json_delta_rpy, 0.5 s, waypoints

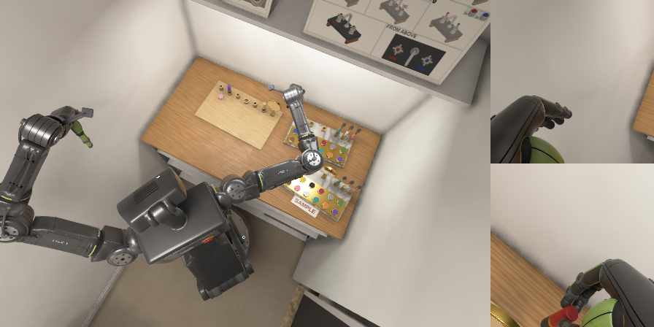R 358 -693 147, 1 0 -100, 62 -78 0, 11, tips 16 35 123, 24 60 124, 7 61 124, -10 43 56, -22 42 51. L 401 128 535, 0 0 -100, -100 0 0, 96, tips 15 12 123, 21 -106 124, 4 -106 125, -13 -107 122, -28 -104 102. Base. Camera -180 -152 1304, 28 -15 -95, -48 -88 0

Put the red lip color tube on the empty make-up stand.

{"right": {"position": {"x": -66.3, "y": -31.5, "z": -28.0}, "rotation": {"roll": 0.0, "pitch": 0.1, "yaw": -1.4}, "grip": 0.00, "thumb": {"thumb_x": 1.2, "thumb_y": 16.1, "thumb_z": -6.0}, "index": {"index_x": -1.4, "index_y": -7.2, "index_z": -2.4}, "middle": {"middle_x": -0.6, "middle_y": -8.6, "middle_z": -3.7}, "ring": {"ring_x": -0.3, "ring_y": -0.5, "ring_z": 0.1}, "little": {"little_x": 0.5, "little_y": -0.3, "little_z": 0.0}}, "left": {"position": {"x": -0.7, "y": 0.2, "z": -0.1}}}
